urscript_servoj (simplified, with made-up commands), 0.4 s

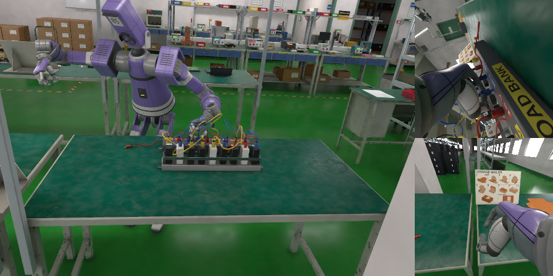R joints -20 81 68 124 100 -65 38, 417 -300 264, -1 49 -87, 100 -2 -1, 9, tips 18 30 106, 18 64 108, 7 43 74, -10 40 66. L joints -27 22 48 125 110 -39 -146, 318 428 69, 86 38 -35, -40 92 3, 2, tips 17 -34 107, 18 -57 109, 6 -45 63, -10 -43 56. Torso joints 410. Base. Camera 1675 766 692, -89 -19 -40, -24 97 7
right: servoj([-0.3530, 1.4117, 1.1882, 2.1672, 1.7474, -1.1298, 0.6671])
right: rq_move(231)
right: set_thumb([0.018, 0.030, 0.106])
right: set_index([0.018, 0.064, 0.108])
right: set_middle([0.007, 0.043, 0.074])
right: set_ring([-0.010, 0.040, 0.066])
left: servoj([-0.4648, 0.3886, 0.8425, 2.1840, 1.9281, -0.6780, -2.5446])
left: rq_move(250)
left: set_thumb([0.017, -0.034, 0.107])
left: set_index([0.018, -0.057, 0.109])
left: set_middle([0.006, -0.045, 0.063])
left: set_ring([-0.010, -0.043, 0.056])
set_torso([0.410])
set_base([0.000, 0.000, 0.0000])

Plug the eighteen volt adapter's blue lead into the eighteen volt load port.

right: servoj([-0.3530, 1.4129, 1.1883, 2.1680, 1.7466, -1.1295, 0.6690])
right: rq_move(232)
right: set_middle([0.007, 0.044, 0.073])
right: set_ring([-0.010, 0.041, 0.065])
left: servoj([-0.4588, 0.3839, 0.8365, 2.1741, 1.9289, -0.6831, -2.5563])
left: rq_move(255)
left: set_thumb([0.019, -0.046, 0.100])
left: set_index([0.021, -0.045, 0.101])
